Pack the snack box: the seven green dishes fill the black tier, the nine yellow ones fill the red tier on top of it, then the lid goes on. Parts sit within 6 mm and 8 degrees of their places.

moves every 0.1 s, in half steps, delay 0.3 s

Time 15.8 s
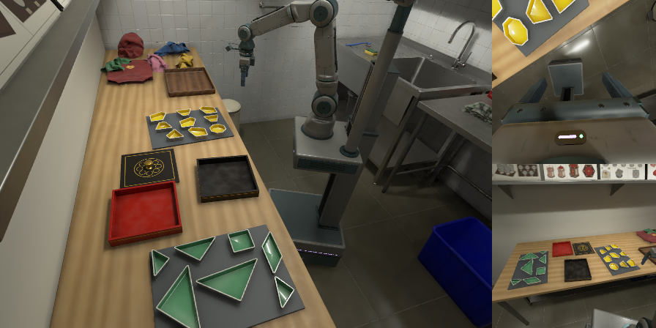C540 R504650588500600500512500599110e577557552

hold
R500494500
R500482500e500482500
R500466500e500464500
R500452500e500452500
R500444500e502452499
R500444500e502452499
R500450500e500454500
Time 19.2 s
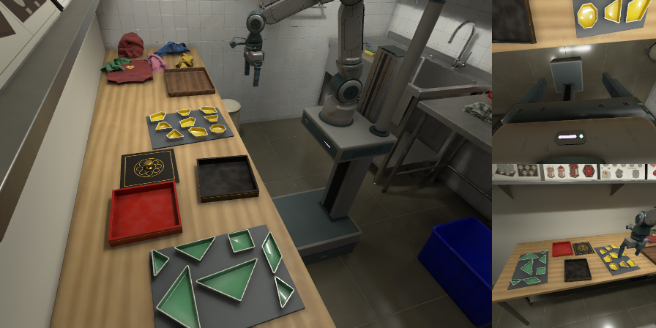C540 R514627533501600500464500593110e596535535

B484499560
B487499550
R498500501 B490499540
B493499529
R498500501 B496499517
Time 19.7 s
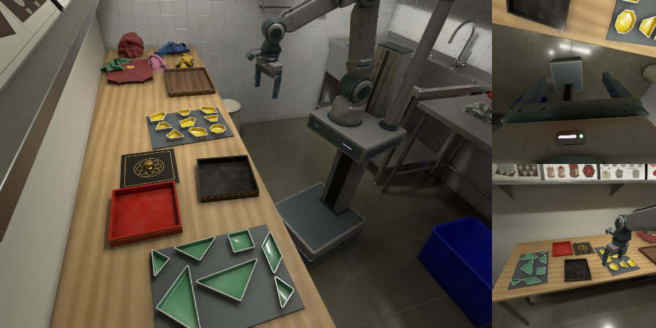C540 R528627509500600500442500582110e607535531

R500500502 B500500508
R500500502 B507500507
B516500516
B527500528
B536501540
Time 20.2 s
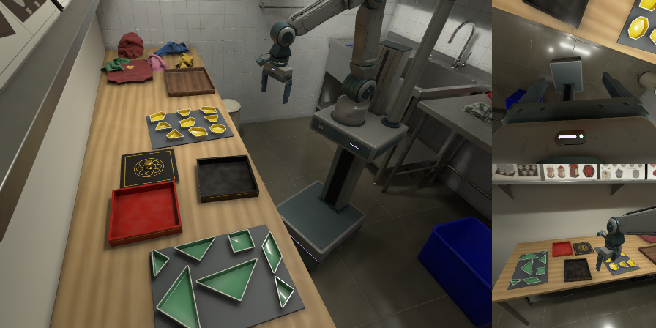C540 R533627502500600500436500577110e609535530

B545502549
R499500496 B553503557
B560503562
B565504567
B570505572
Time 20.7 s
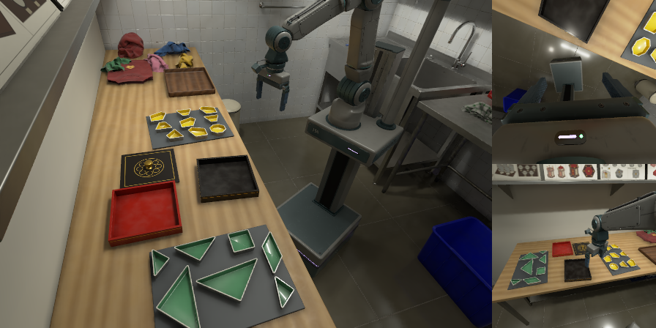C540 R527627480500600500428501570110e598535513

B573506576
B575506577
B576506576
R502500500 B576506575
B574506573
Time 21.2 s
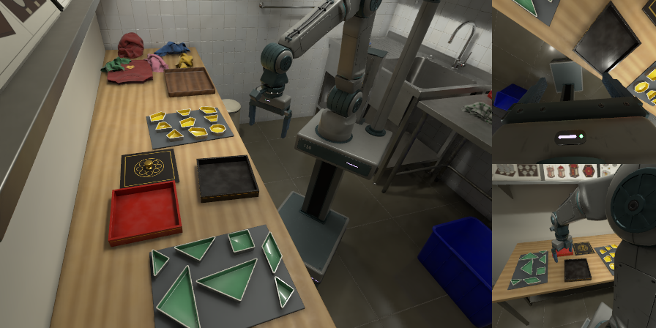C540 R523627430501600500414501551110e584535478

B571505570
B566505564
B561504558
B554504552
B546503543
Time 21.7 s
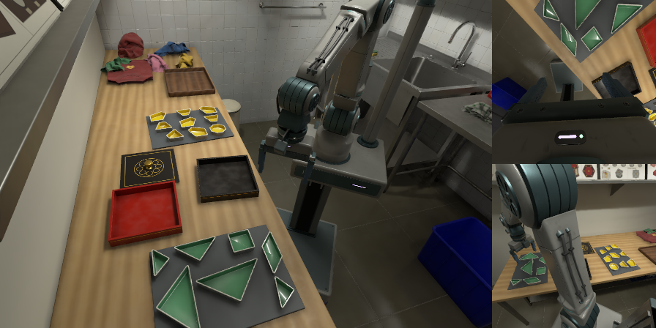C540 R533627376501600500404500527110e579535440

B537502536
R499498504 B529502525
B519501517
R497500503 B509501508
hold
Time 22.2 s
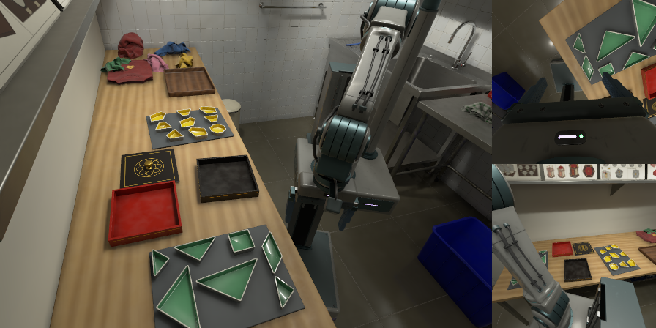C540 R546627344500600501401500510110e581535416

hold
hold
R500500498
hold
hold
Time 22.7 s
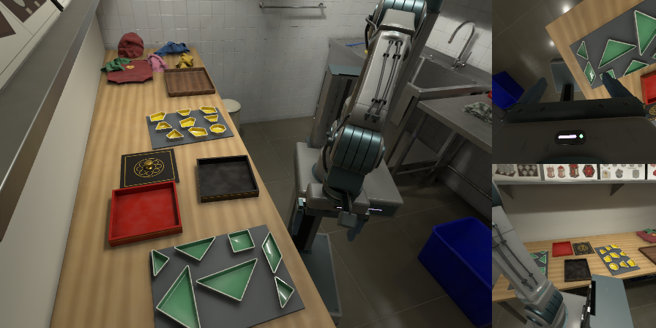C540 R547627340500600500400500509110e581535414

hold
hold
hold
R495502505500504500480 B500500500
R487504509500508500461
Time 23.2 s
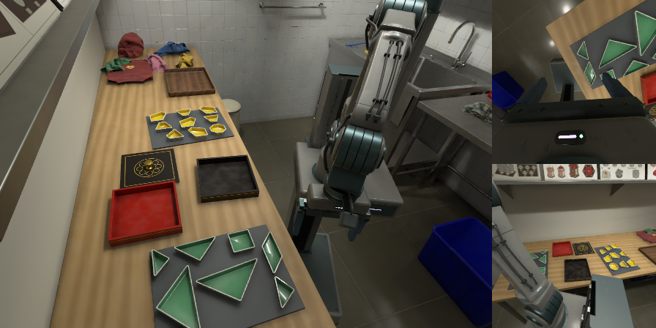C540 R548627340500600500400500508110e581535414

R472514522500520500500
R457524533500530500480
R447542541500538500500
R444558544500540500481
R444578546500542500500
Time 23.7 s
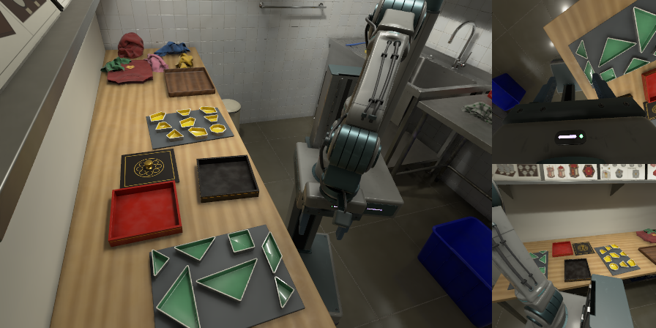C540 R544629343500600500402500517056e580535414

R443592548500542500500
R445608550500542500500
R447618551500542500500
R448624551500542502500
R448622553500542502500
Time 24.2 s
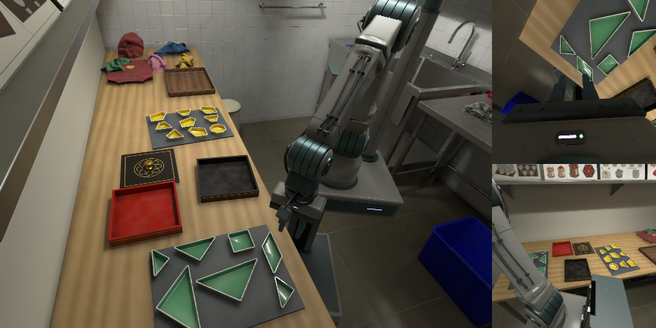C540 R532644353501600500412501547032e576536410

R449614556500542500500
R451602556500542500500
R452586554500540502500
R454570555500540502500
R459550552500538500500
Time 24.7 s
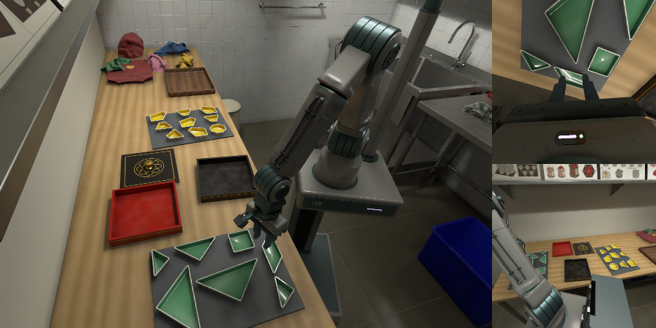C540 R517677367501600500438500578032e558547394

R466534545500532500500
R476518529500522502500
R488508518500512502500
hold
R500502502
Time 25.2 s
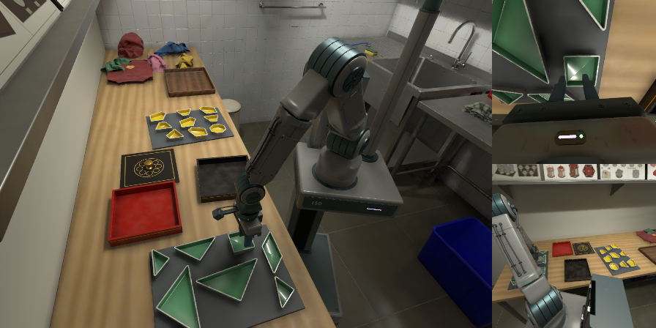C540 R507691379501600500465500594032e546554392

hold
R500500500
hold
hold
R500512500502500499500
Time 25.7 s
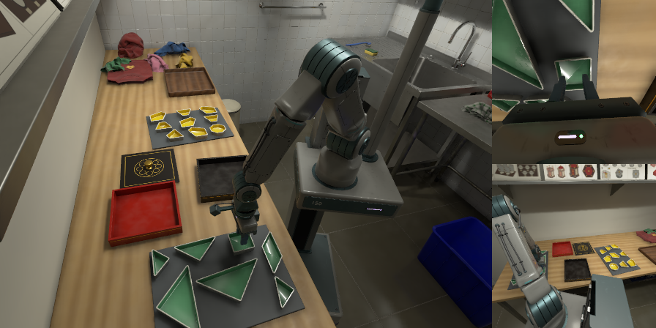C540 R506692381500600500468500595032e545555392

R498526501
R498534501
R498530501
R500520500500500500500
R500512500500500500516
hold
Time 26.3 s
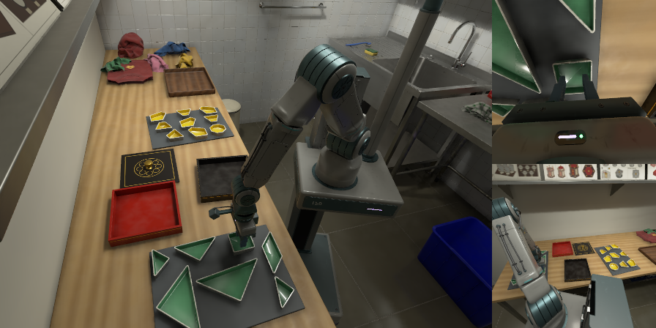C540 R506696381501600501468499595032e542558390

hold
hold
hold
hold
R500474500500500500506
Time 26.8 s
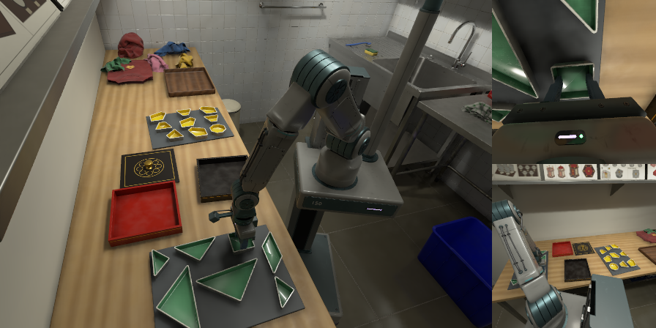C540 R506699381501600501468499595045e540560390

R500448502500502500500
R496436509500504500500
R488446526500508500500
R468460556500518500500
R454472590500526500500
R448486613500532500500
R447496623500536500500
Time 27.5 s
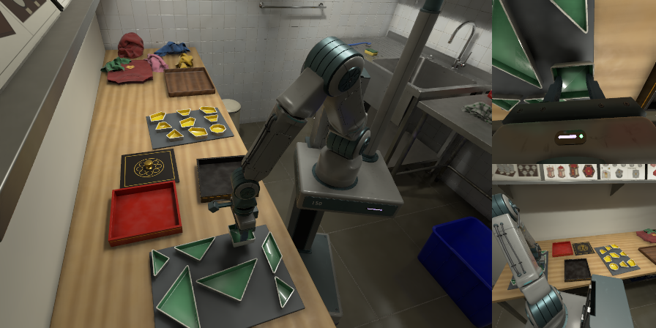C540 R504687384501600501472499596046e547552395

R455500627500538500500
R460500630500538500500
R466498632500536500500
R472498633502536500500
R480500635502536500500
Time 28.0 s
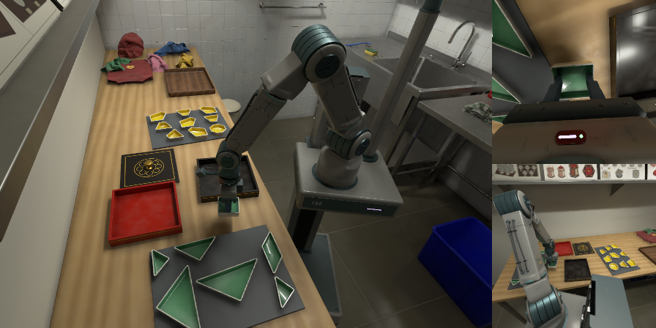C540 R492685413501600500501500600046e537552409

R488500635500538502500
R494500636500538502500
R498500635500536500500
R505502623500532500500
R508502605500528500500
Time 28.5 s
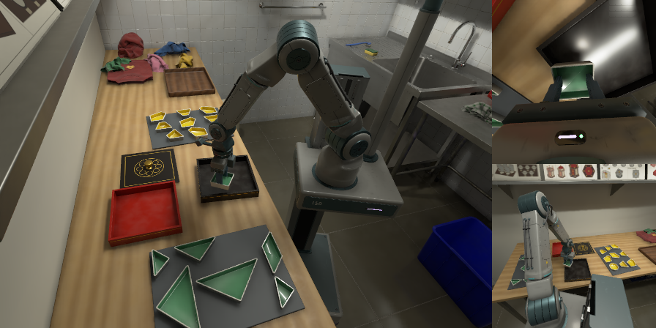C540 R486685446500600500533500594046e529554424

R508500570502520500500
R505498538502510500500
R501500513
hold
hold
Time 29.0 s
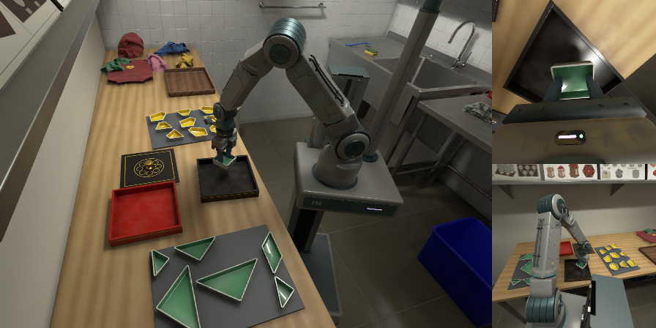C540 R487685471501600500554500584046e525556435

hold
hold
hold
R499522498
R497544497500502498500
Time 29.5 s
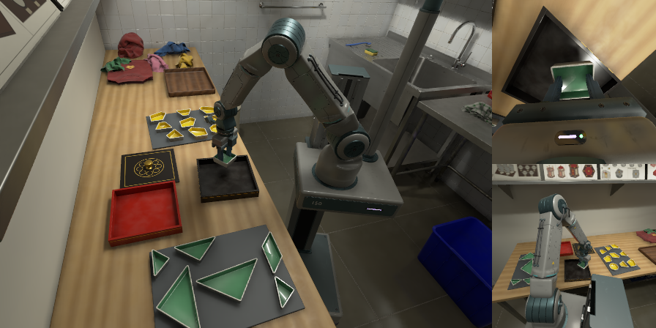C540 R487685472500600500555500584046e525556436

R497552497
R499544498
R500534500
R500530500
R500522500
R500514500
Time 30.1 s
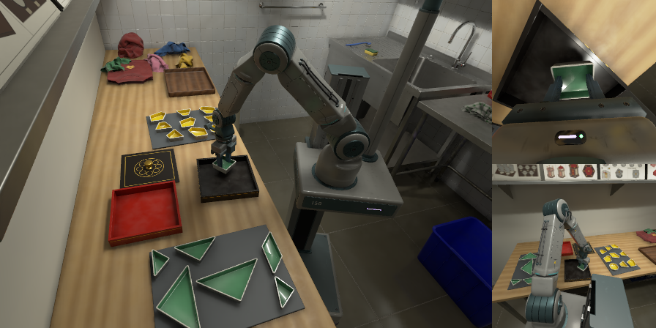C540 R487695472501600500555499583046e518563438

R500506500
R500504500
hold
R500502500500500500490
R500502500500500500490
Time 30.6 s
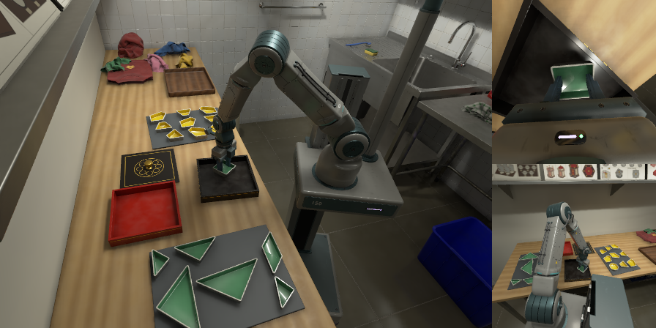C540 R486699472501600500555499583046e517565439

R500502500500500500497
hold
hold
hold
hold
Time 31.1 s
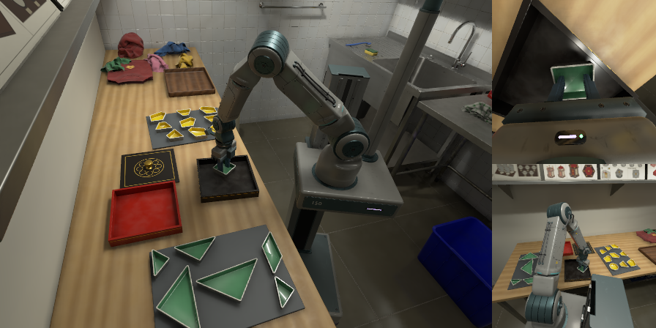C540 R486700472501600500555499583033e516565439

hold
R500474500
R500450498500498500500
R498444489500496500500
R496460472500494500500
R490476440500486500500
R485484408500476500497
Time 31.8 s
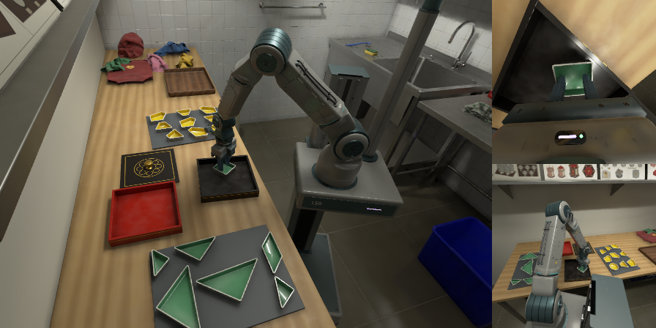C540 R486693471501600500555499584033e521560437

R483492385500470500500
R480498378500468500495
R479500375500466500500
R479500374498466500496
R481500374498468500500
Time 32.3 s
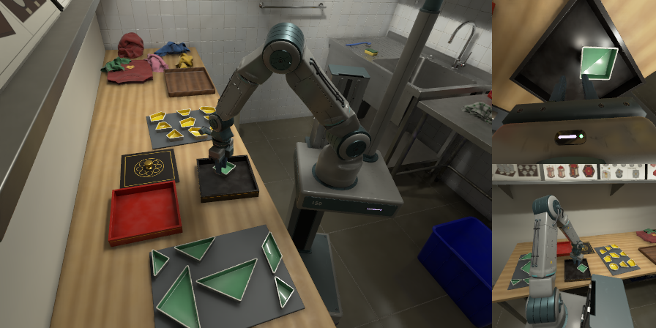C540 R483688452501600501539499592027e525557424

R481500374500468500497
R479500374500468502500
R481500374500468502500e514516435
R481502376498468500500e511520437
R479502374498466500500e510522441
